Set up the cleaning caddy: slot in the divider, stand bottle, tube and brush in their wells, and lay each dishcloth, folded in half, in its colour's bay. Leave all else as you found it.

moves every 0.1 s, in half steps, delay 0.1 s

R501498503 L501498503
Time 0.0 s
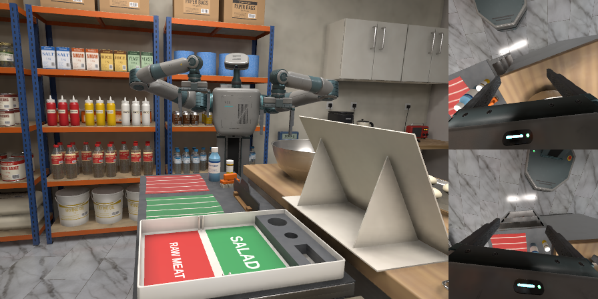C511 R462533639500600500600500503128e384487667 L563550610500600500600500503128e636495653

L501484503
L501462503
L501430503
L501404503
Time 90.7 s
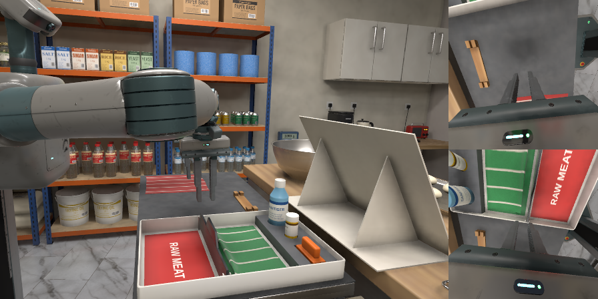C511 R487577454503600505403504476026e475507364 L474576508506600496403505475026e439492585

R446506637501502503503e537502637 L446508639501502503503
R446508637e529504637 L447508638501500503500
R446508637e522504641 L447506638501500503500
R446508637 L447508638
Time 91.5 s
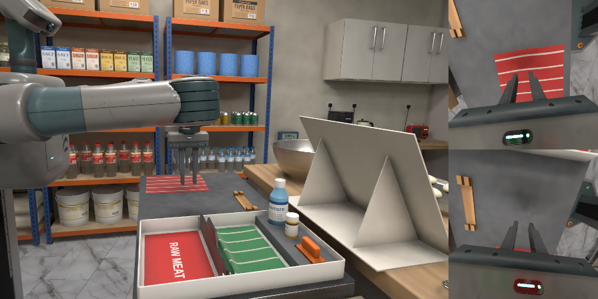C511 R470579500501600505403502477030e483507410 L457580555504600495403503476029e400500619

R446508632e474506641 L447506635e379528542
R448508629e467504634 L450506630
R452506619502502501500 L454506621
R460504596 L460504596501500503500
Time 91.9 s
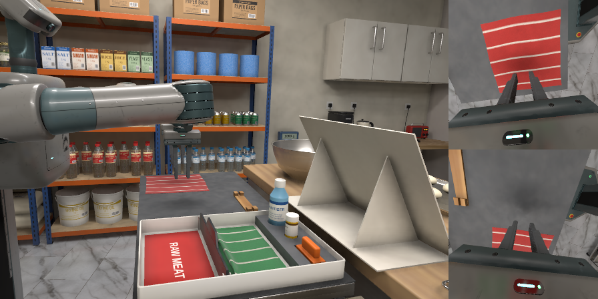C511 R461581523499600504403500477032e479508434 L449581577503600495403501477032e378505627

R472502568 L472502568
R484500539 L484500539
R491498521 L491498521
R496498507
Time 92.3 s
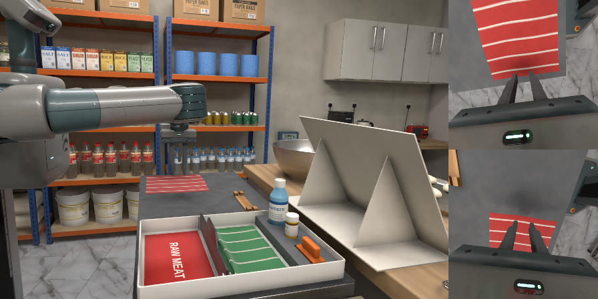C511 R457582535499600504403500477032e474509448 L444582589502600494403500477032e367509629

hold
hold
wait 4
R499498494 L499498494
L500498493
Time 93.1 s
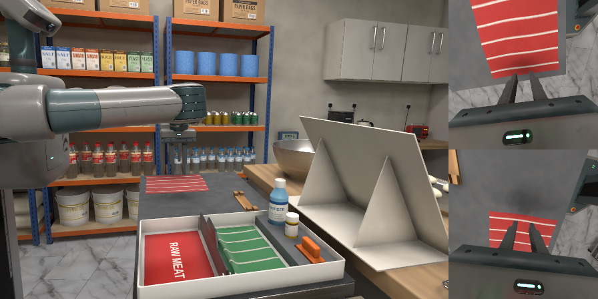C511 R457582535499600505403500477032e474509449 L444582590501600495403500477032e366509629

hold
hold
hold
hold
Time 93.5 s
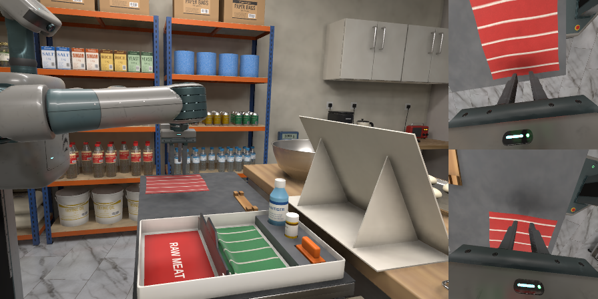C511 R457582535499600505403500477032e474509448 L444582589501600495403500477032e366509629

R497524501500498500500 L495524497
R496550502 L494550498500498500500
R495576504 L492576497
R495582504500498500500 L491582499
R496572502 L494570498
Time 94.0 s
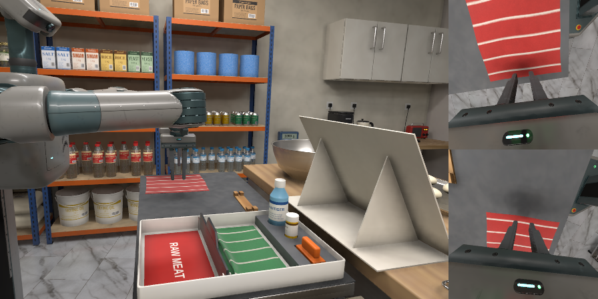C511 R456588536499600505403500477032e474514449 L443588589501600495403500476032e367511629

R498552499 L495552497
R497530498 L497528498
R499514497503500499468e500504500 L497514498501500498468
Re500502500
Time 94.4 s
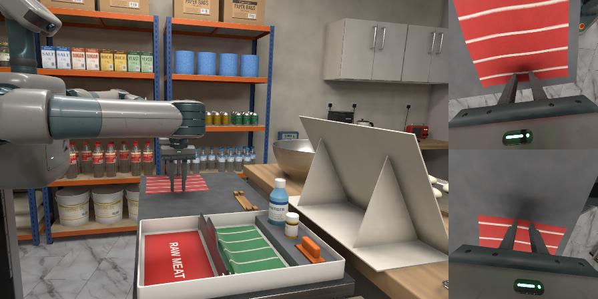C511 R456599536499600505403500476032e474520450 L443599589501600495403500476032e367514629

R499502497500500500500 L499504497
R499504497 L498506499
hold
hold
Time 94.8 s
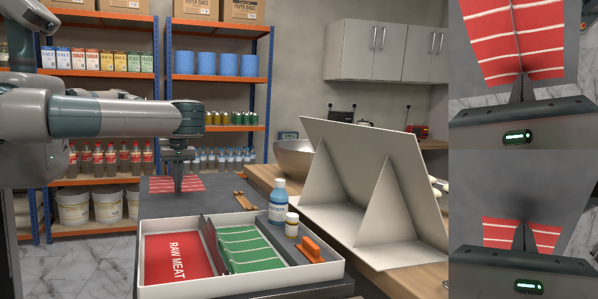C511 R456599536499600505403500476002e474520450 L443599589502600495403501476002e367514629

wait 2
R504482479 L502484479
R510458456501500498500 L509460458
R517428430501500496500 L516428429501500498500e540468493
R518406411 L520404412502500497500e553458489
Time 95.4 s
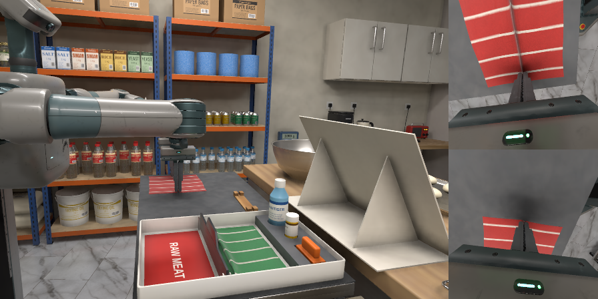C511 R457597534499600505403500476002e475519448 L443598587502600495403501476002e368513629

R519396402501500496500 L521394403503500495500e560446485
R520394401e521428411 L521394403501498496500
R523396403501500496500 L522398402501498496500
R523400400 L523400400501500496500
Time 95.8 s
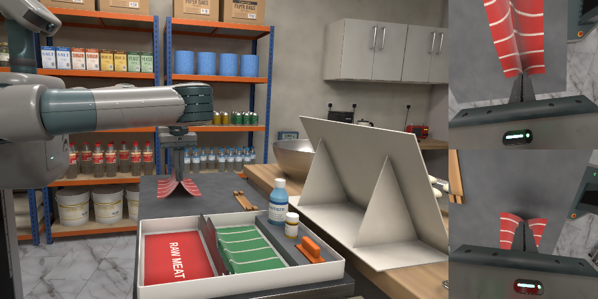C511 R460581519502600506403503476002e480508432 L447581572504600496403503476002e378505627

R524406394501500496500 L524406394501500496500
R527414386 L526412388
R527426379499498497500 L527424379501500496500e600436444
R531436374498498496500 L529436373e603432434
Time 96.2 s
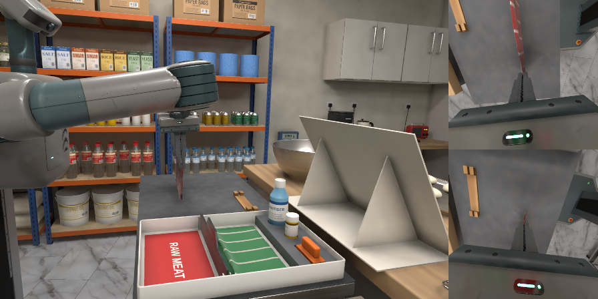C511 R465566502504600507403506476002e481498414 L451566555507600497403506475002e391495621

R529450368 L529450368e607432422
R532460365499500497500e483482366 L532462365499500497500
R531476362499500497500e478496359 L531474362499498497500
R532486361e472506357 L530484360
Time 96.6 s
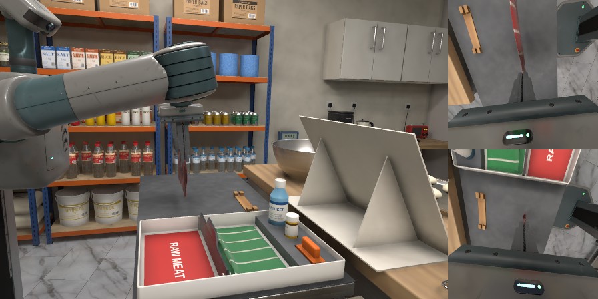C511 R470556481506600507403507475002e480493393 L457556534508600497403507476002e409483609

R533492359499500497500e465514357 L530490360501500496500
R533494359 L533496359
R533496359499500497500 L532496361
R532496361 L532498361499500497500
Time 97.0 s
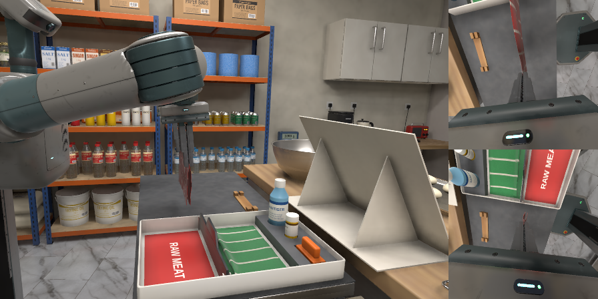C511 R476554458507599508404509475002e474494368 L462554511510600498404509475002e426476591

R532498361 L532498361499498497500
R534496362498500496500e429524379 L532498361e570488372
R534498362e423524384 L534498362499500494500e563490369
R533498363499500494500e420524392 L534498362499500494500e554492368
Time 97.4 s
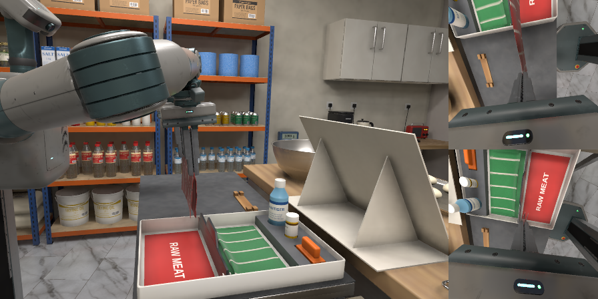C511 R482554434508599508404510475002e464499346 L468554487510599498404510475002e440473570

R533498363e419528401 L534498365499500494500
R533498363e416528406 L534500365
R533500366499500497500e419526420 L535500367499500494500
R532500372499500494500 L533500373
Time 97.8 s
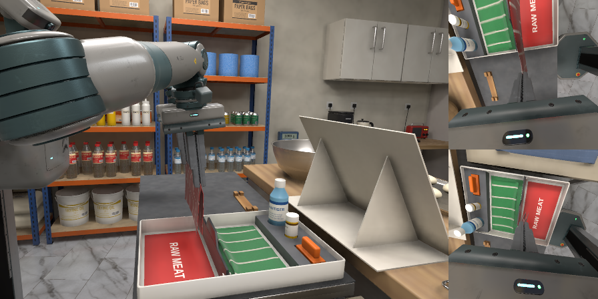C511 R488554411510599508404512475002e450503328 L474554464512599499404511475002e449472547

R526500395 L528500396501500496500
R519498421 L520500422
R510498452 L512500453499500497500
R505498474 L507498476
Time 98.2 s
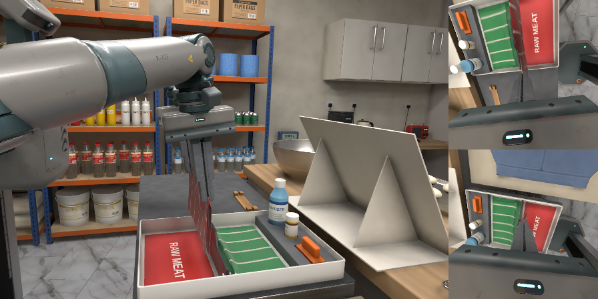C511 R493555392512599509404514475002e438507318 L478555445514599499404513475002e452473528

L504498491
hold
hold
hold
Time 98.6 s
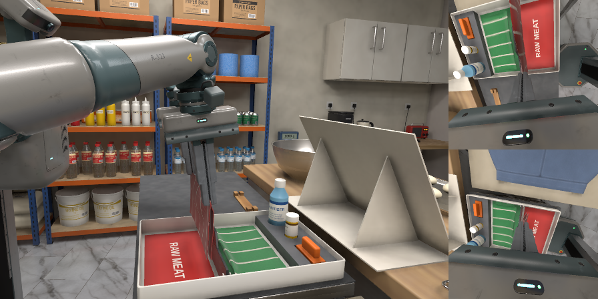C511 R494555388512599508404514475002e436507317 L480555441514599499404514475002e453474524

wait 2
R497496501503500499500
hold
L497498505
L496498507
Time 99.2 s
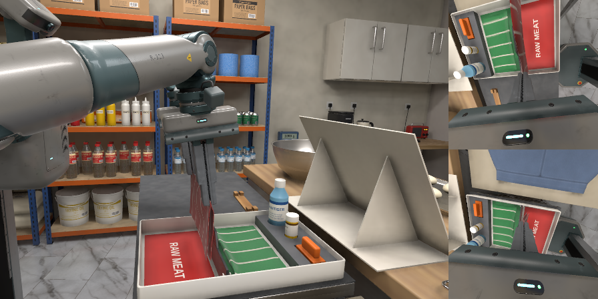C511 R494555388512599509404514475002e436507316 L480555441514599499404514475002e453474524

hold
hold
R499498502 L498498503501500498500
R499498502498500499500
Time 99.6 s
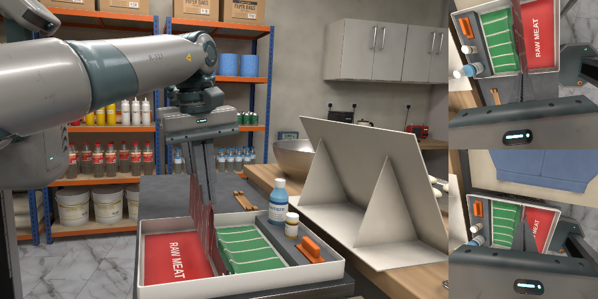C511 R494555388512599509404514475002e436507316 L480555442514599498404514475002e453474525

hold
R497498501
hold
hold
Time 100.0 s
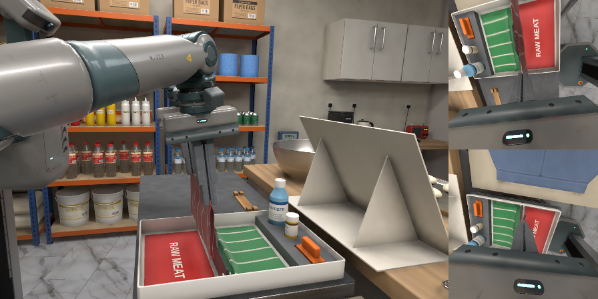C511 R494555388512599509404514475002e436507316 L480555442515599499404514475002e453474525

hold
hold
R502524504 L501524506
R504552505 L506552506
R501580506500502500500 L503582507500502500500
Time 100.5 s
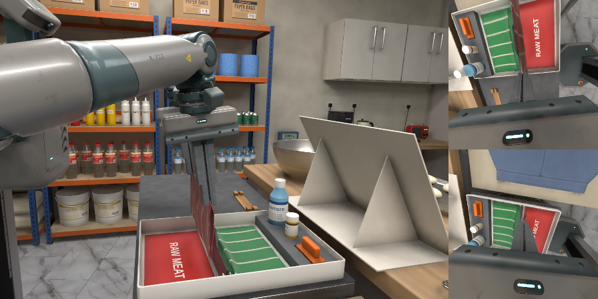C511 R494555388512599509404514475002e436508316 L480555442515599499404514475002e453474525

R492592502500502500500 L493594503
R472590496499502502500 L472592496499502502500
R451584491e470524480 L451584491499500502500
R435576486498500503500 L435576486498500503500
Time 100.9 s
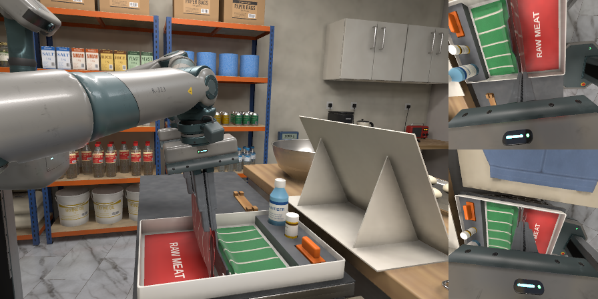C511 R493570389512599508404513476002e435513315 L480570442515599499404514475002e456482524

R429570484499500504500 L428572486498500506500e509530475
R432566484498500506500 L429568484498500506500e509532475
R436564484498500506500 L435566486498500506500
R441562487 L441562487498500506500
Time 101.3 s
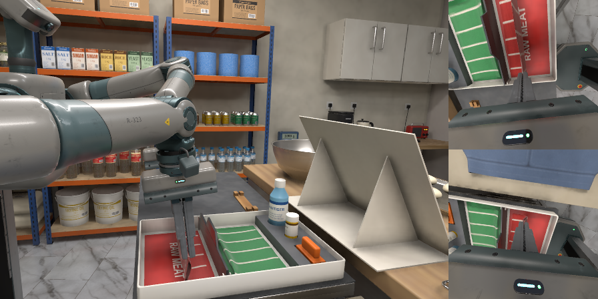C511 R482583386509599508404511476002e428516311 L469583439512599498404511475002e458487521

R446560488499500504500 L446558488
R449554490499500504500 L451552491499500504500
R458544491 L458546491
R470528495 L472530496
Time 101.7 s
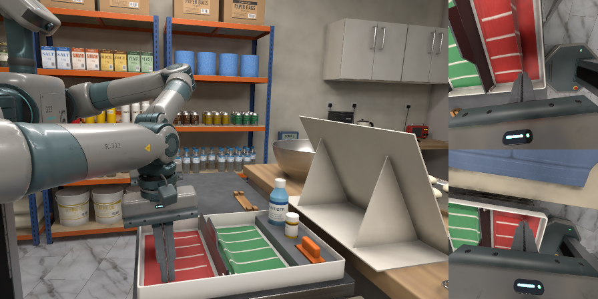C511 R473593384507600507403508476002e423519308 L460593437509600497403508475002e459493517

R485514497499500502500 L484514499499500502500
L494502501
hold
hold
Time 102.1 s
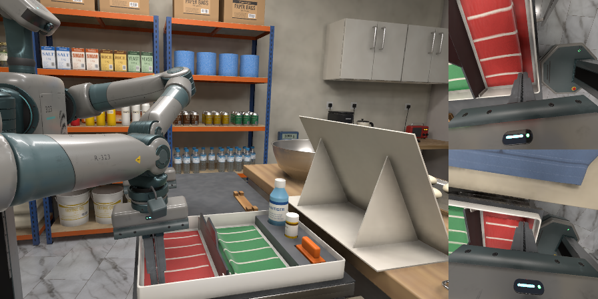C511 R470597383506600507403507476002e421520307 L456597436508600497403507475002e460496516

R499496502498500499512 L499498502500500500512
L499496502
R499494502 L499494502
R499488502 L497490501
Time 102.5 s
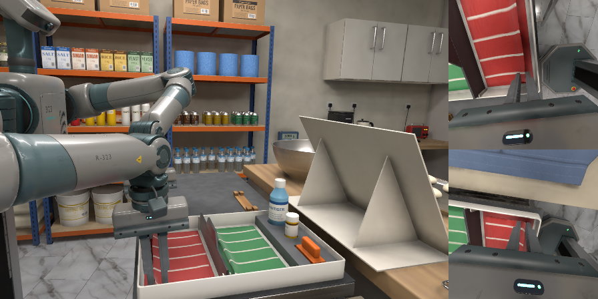C511 R470597383506600507403507476014e421520307 L456597436508600497403507475014e460496516

R497468501 L497470501
R497444501500500500507 L496444502500500500507
R496414499 L496412502
R494390501500500500524 L494390501500500500524
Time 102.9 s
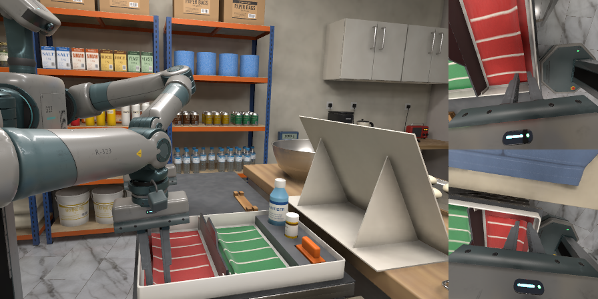C511 R470593383506600506403507476021e421519307 L456593436508600497403507475021e459493517

R490376501 L490376501e478424512
R484372499500498500530 L485372497500500500530
R479374496 L479374496
R476380496499500502515 L474380495500500500516
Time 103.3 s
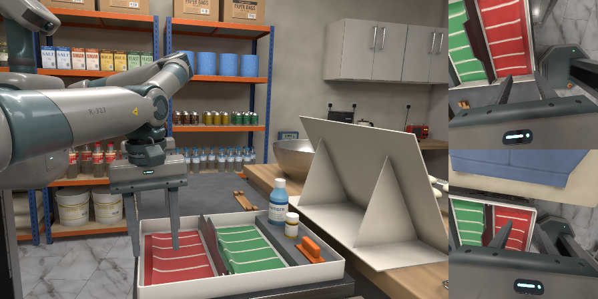C511 R469574382506600507403507476075e420515307 L455574436508600496403507475074e456481519

R478398497 L476400496
R482422498 L482424498
R488454499e500484500 L490454501
R493478500
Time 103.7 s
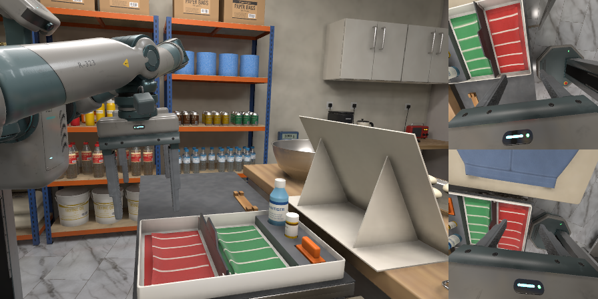C511 R466556382506600506403507476090e420511307 L452556435508600496403507475090e452471521

R497492501500500500500
hold
hold
R496498502
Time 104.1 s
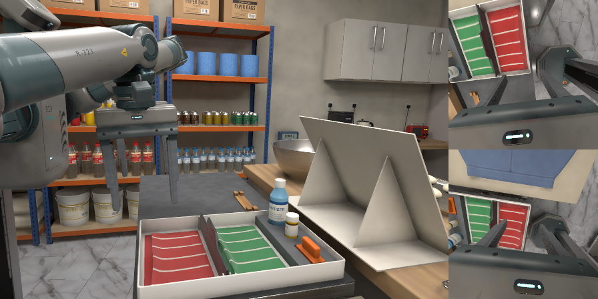C511 R465554381505600506403507476090e420509307 L452554435508600496403507475090e451470521

hold
hold
hold
hold
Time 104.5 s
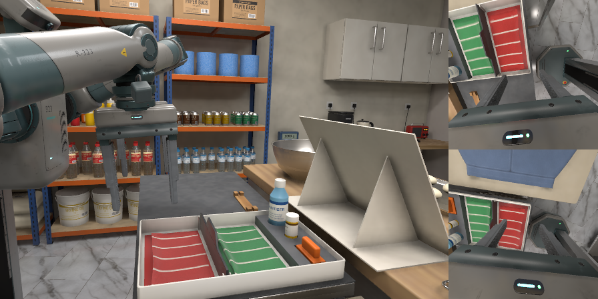C511 R465554381505600506403507476090e420509307 L452554435508600497403507475090e451470521

hold
hold
hold
hold
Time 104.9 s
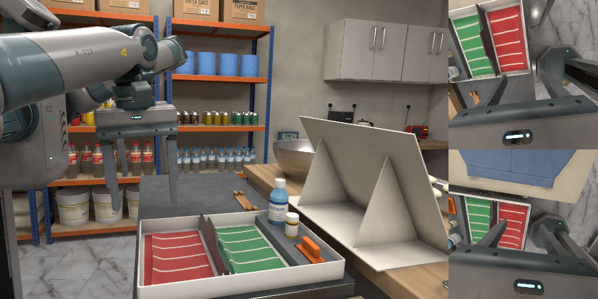C511 R465554381505600506403507476090e420509307 L452554435508600497403507475090e451470521

done
